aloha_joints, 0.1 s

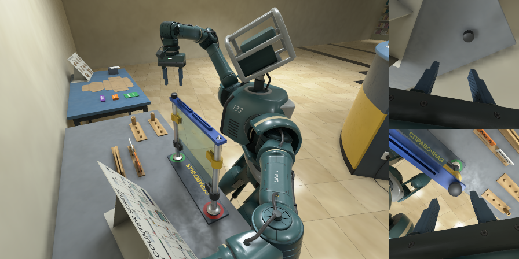R joints 154 33 -118 96 142 -98 160, 359 -153 445, -2 1 -100, 96 -27 -2, 56. L joints 98 70 -106 58 119 -65 -51, 541 549 156, 40 -25 -88, 53 85 -1, 53. Torso joints 362. Base. Camera 340 710 721, -7 -85 -52, -100 9 0
[1.711, 1.225, -1.858, 1.009, 2.074, -1.139, -0.885, 0.48, 2.682, 0.583, -2.054, 1.683, 2.481, -1.718, 2.785, 0.51, 0.362, 0.000, 0.000, 0.000]

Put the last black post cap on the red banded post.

[1.611, 1.252, -1.901, 0.989, 2.137, -0.988, -0.875, 0.48, 2.680, 0.586, -2.056, 1.690, 2.478, -1.713, 2.786, 0.51, 0.364, 0.000, 0.000, 0.000]
